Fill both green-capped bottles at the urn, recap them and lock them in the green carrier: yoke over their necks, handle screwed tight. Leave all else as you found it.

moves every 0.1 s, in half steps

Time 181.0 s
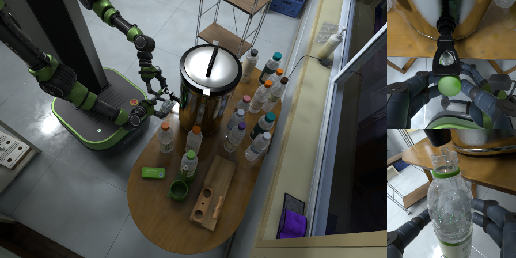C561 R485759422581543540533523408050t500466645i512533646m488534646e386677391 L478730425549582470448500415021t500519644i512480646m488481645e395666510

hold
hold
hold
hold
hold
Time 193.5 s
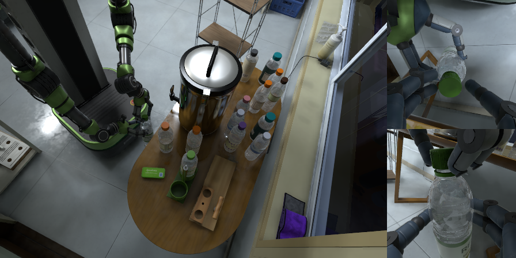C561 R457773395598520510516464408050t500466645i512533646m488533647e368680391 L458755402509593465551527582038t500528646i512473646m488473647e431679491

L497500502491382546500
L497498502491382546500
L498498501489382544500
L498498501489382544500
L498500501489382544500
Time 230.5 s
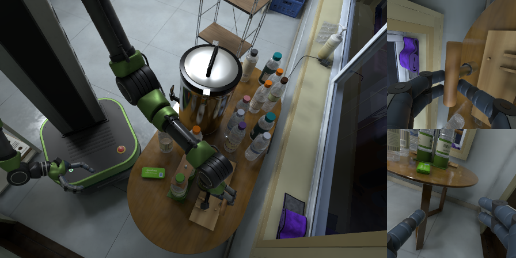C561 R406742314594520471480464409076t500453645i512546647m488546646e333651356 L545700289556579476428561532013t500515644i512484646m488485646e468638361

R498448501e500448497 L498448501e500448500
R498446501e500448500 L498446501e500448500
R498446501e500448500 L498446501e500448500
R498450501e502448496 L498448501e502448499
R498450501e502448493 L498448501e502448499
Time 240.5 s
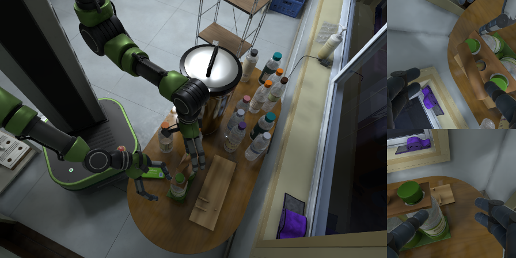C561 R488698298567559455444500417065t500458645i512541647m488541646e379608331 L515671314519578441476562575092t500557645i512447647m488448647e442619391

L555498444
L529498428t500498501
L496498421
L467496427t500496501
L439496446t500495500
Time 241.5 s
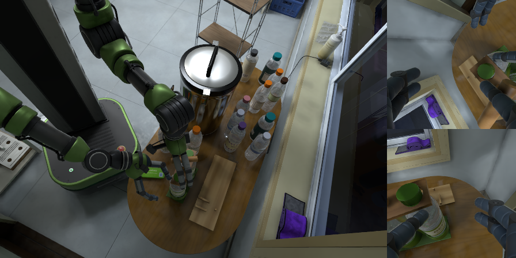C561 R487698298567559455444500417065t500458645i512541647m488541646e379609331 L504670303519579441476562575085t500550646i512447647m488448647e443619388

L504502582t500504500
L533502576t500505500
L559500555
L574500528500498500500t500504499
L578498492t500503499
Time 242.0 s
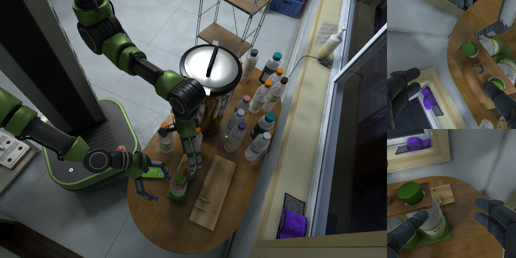C561 R488698298567559455444500417065t500458645i512541647m488541646e379609331 L513671315519578441475562574091t500555646i512447647m488448647e441619392

L569498465
L548496439
L521498424t500498500
L486498422
L459498430t500496501
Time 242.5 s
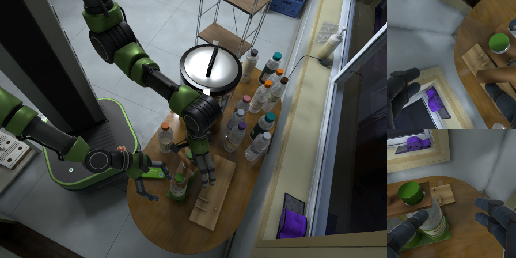C561 R488698298567559455444500417065t500458645i512541647m488541646e379609331 L520671301519579441475562575093t500557645i512447647m488448647e451617382

L434498456t500496501
L423496480t500496501
L419498514
L428500542t500499500
L450502566t500501500
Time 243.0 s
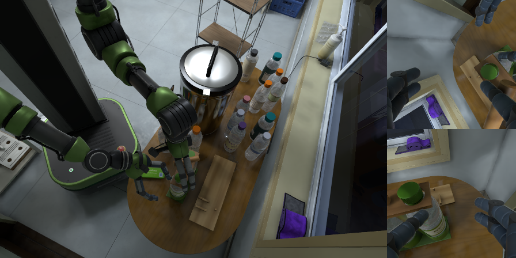C561 R488698298567559455444500417065t500458645i512541647m488541646e379609331 L505671301520579441476562575086t500551646i512447647m488448647e445618386

L477502580
L511500581t500504499
L539500571
L565500546t500505499
L576500518
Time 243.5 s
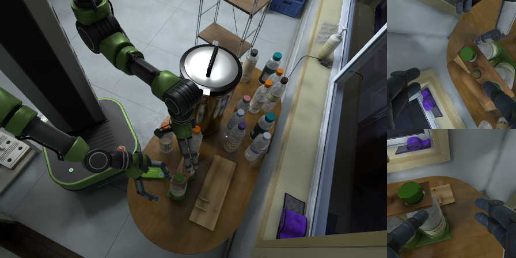C561 R487698298567559455444500417065t500458645i512541647m488541646e379609331 L510671315519578441475562574090t500554645i512447647m488448647e439619393

L577498484
L566498458
L542498434
L513498423t500498501
L479498425
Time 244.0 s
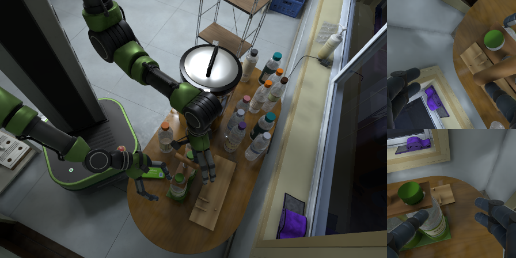C561 R488698298567559455444500417065t500458645i512541647m488541646e379609331 L521671304519579441475562575093t500557645i512447647m488448647e451617383

L452496436t500497501
L429498459t500497501
L419496488t500497500
L421500522t500498500
L433500548
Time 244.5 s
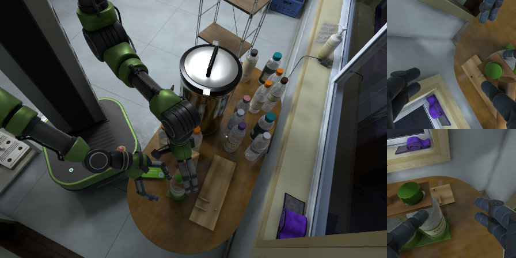C561 R488698298567559455444500417065t500458645i512541647m488541646e379609331 L507671299520579441476562575087t500551646i512447647m488448647e446618384

L459500571
L485500581t500503500
L520500579
L542500566t500504499
L552500543t500504499
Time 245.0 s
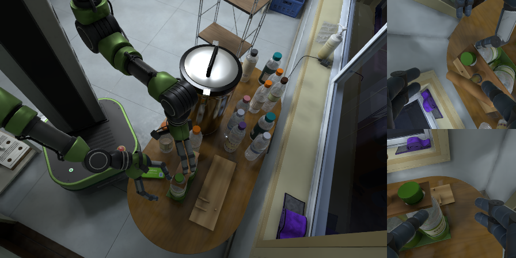C561 R487698298567559455444500417065t500458645i512541647m488541646e379609331 L507671314519578441475562574089t500553646i512447647m488448647e439619394

L544498523
L527498509
hold
hold
hold
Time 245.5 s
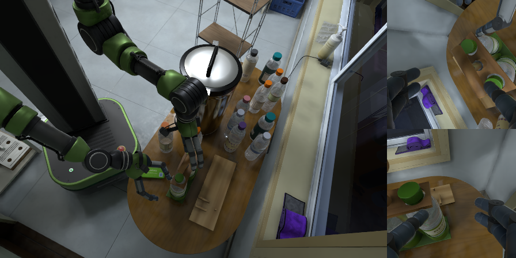C561 R488698298567559455444500417065t500458645i512541647m488541646e379609331 L512671316519579441475562575091t500556645i512447647m488448647e441619392

R500498500 L497502500503492500500t500495500i500504500m500504500
R502498499 L494504499504484502500t500487500i500512500m500512500
L493508498507476505500t500487500i500512500m500512500
L490510497507470505500t500487500i500512500m500512500
L490510497508466507500t500487500i500512500m500512500
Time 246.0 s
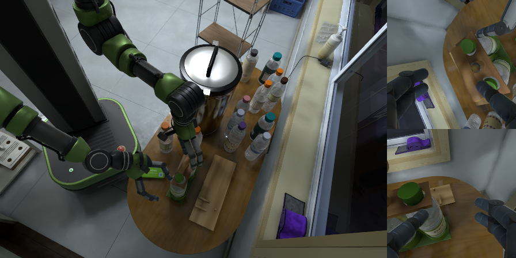C561 R488698297567559455444500417065t500458645i512541647m488541646e380608331 L512673316525581448462558572065t500543645i512460647m488460647e441619392

L490510497508466507500t500501500i500512500m500512500
L493510498508466507500i500512500m500512500
L492512499508466507500t500502500i500508500m500508500
Rt500499501 L492512499508466507500t500488499i500502499m500502499
L489512499508466507500t500496500i500503500m500503500
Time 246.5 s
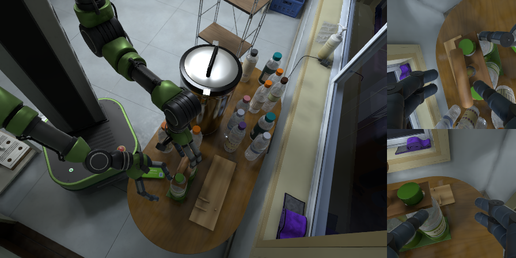C561 R488698297567559455444500417066t500458646i512541647m488541646e380608331 L510676315533586460442552563048t500537645i512472646m488473646e442619390

L490510497508466507500t500491500i500504500m500504500
L492510499508466507500t500489501
L492510499506466508500
L492510499506466508500t500494499i500506499m500506499
L492510499508470507500t500485495i500514496m500514496
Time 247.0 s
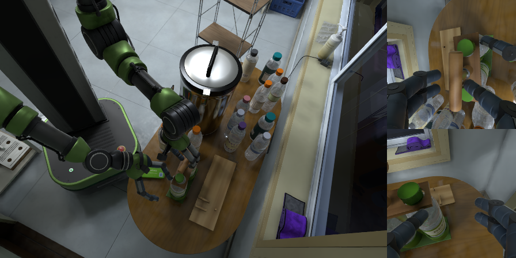C561 R488698297567559455444500417066t500458646i512541647m488541646e380608331 L509679315537589474425545549030t500526645i512478646m488478646e444618387

Rt500500499 L493508498507476505500t500496499i500502500m500502500
L496504498504484502500t500489498i500505499m500505499
L497500500t500505503i500493502m500492502
Lt500506502
Lt500505502i500501501m500501501
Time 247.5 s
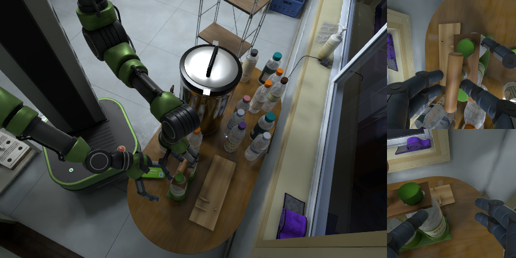C561 R488698297567559455444500417066t500458645i512541647m488541646e380608331 L508679315538590480420543543027t500523645i512479646m488479646e446618385

Li500503501m500503501
hold
Li500505500m500505500
Li500505500m500505500
Li500505500m500505500
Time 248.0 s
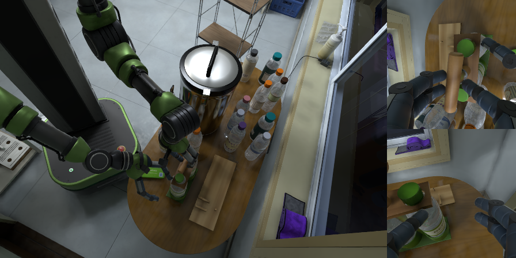C561 R488698297567559455444500417066t500458645i512541647m488541646e380608331 L509679315538590480420543543022t500524646i512485647m488485647e446618385

Li500501500m500505500
Lt500492498i500505498m500505498
Lt500483494i500512495m500512495
Lt500475488i500519491m500519491
L497498502500502500500t500475488i500521490m500521490
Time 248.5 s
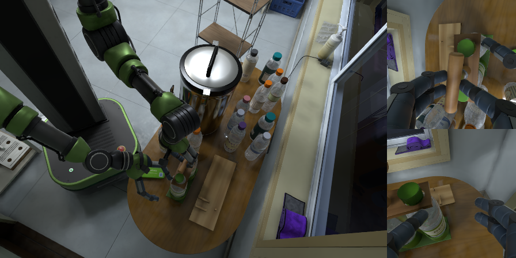C561 R488698297567559455444500417066t500458645i512541647m488541646e380608331 L509680315538590480420543543014t500518644i512487646m488487646e446618385

L497498502500516500500t500475488i500522490m500522489
L497498502500530500500t500476489
L500498503500542500500
L500498503500546500500
L500498503500546500500
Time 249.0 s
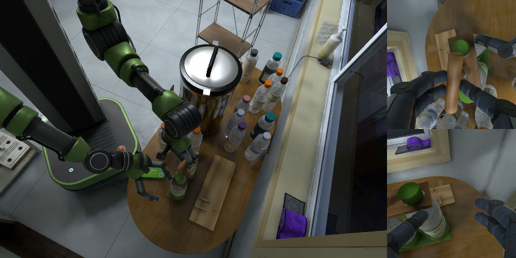C561 R488698297567559455444500417066t500458645i512541647m488541646e380608331 L509680315531590471433543561013t500518644i512487646m488487646e446618386

L500498503500546500500
L500498503500546500500
L500498503500548500500
L500498503502548499500
L500498503502546499500
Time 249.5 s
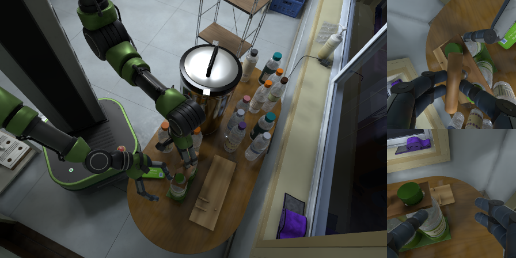C561 R488698297567559455444500417066t500458645i512541647m488541646e380608331 L509680315519590462458543580013t500518644i512487646m488487646e446618386

L500498503502546499500
L501498502500546500500
L501498502500546500500
L501498502500546500500
L501498502500546500500
